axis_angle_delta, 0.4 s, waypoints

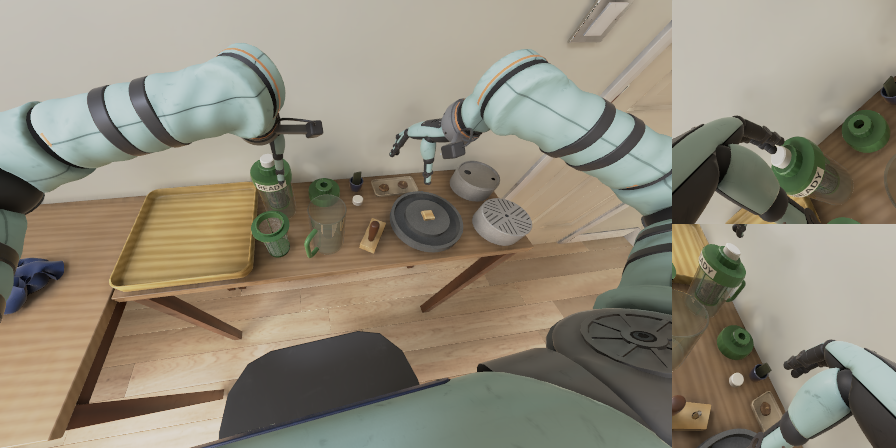R 439 -247 255, 0 0 -100, 94 35 0, 81, tips 13 -10 103, 18 89 104, 3 90 105. L 490 15 263, 0 0 -100, -100 0 0, 81, tips 13 10 103, 18 -89 104, 3 -90 105. Base. Camera 119 -17 564, 55 -13 -82, -21 -98 2

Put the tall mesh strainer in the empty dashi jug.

right position: 0.1 0.0 0.0; rotation: 0.17 0.97 -0.17 0.1; gripper: 7.5; index: -0.3 0.0 0.0; middle: 0.0 -3.2 -1.0
left position: 0.1 0.0 0.0
base: 0.0 0.0 0.0
